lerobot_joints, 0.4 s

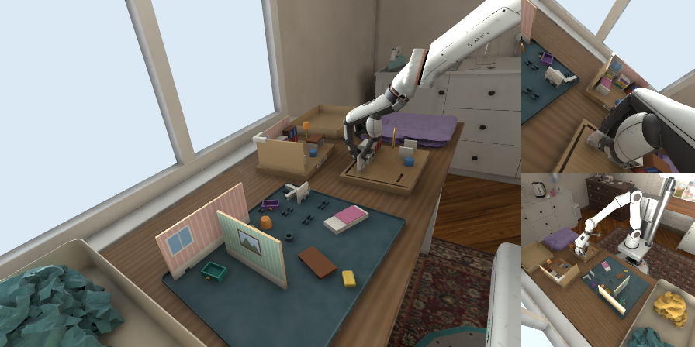R joints 37 5 119 36 32 -79, 547 -259 89, 4 -6 -100, 100 -3 4, 1, tips 21 54 176, 34 76 178, 9 77 178, -14 61 79, -31 60 72. Torso joints 357. Base. Camera 267 529 486, 60 -65 -47, -78 -61 -14
{"j1.pos": 37.1, "j2.pos": 4.8, "j3.pos": 119.3, "j4.pos": 36.0, "j5.pos": 32.4, "j6.pos": -79.5, "grip.pos": 1, "thumb_x.pos": 21.2, "thumb_y.pos": 54.2, "thumb_z.pos": 176.4, "index_x.pos": 34.0, "index_y.pos": 76.2, "index_z.pos": 178.3, "middle_x.pos": 8.8, "middle_y.pos": 77.3, "middle_z.pos": 177.6, "ring_x.pos": -14.1, "ring_y.pos": 61.3, "ring_z.pos": 79.5, "little_x.pos": -31.1, "little_y.pos": 59.7, "little_z.pos": 72.2, "t1.pos": 356.9, "forward.pos": 0.0, "left.pos": 0.0, "turn_left.pos": 0.0}

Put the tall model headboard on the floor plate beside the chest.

{"j1.pos": 38.9, "j2.pos": 6.4, "j3.pos": 117.7, "j4.pos": 37.2, "j5.pos": 36.0, "j6.pos": -81.9, "grip.pos": 0, "thumb_x.pos": 23.2, "thumb_y.pos": 66.1, "thumb_z.pos": 172.2, "index_x.pos": 32.5, "index_y.pos": 70.4, "index_z.pos": 176.3, "middle_x.pos": 8.3, "middle_y.pos": 71.5, "middle_z.pos": 174.8, "ring_x.pos": -14.3, "ring_y.pos": 61.7, "ring_z.pos": 79.1, "little_x.pos": -30.3, "little_y.pos": 58.9, "little_z.pos": 72.7, "t1.pos": 356.9, "forward.pos": 0.0, "left.pos": 0.0, "turn_left.pos": 0.0}
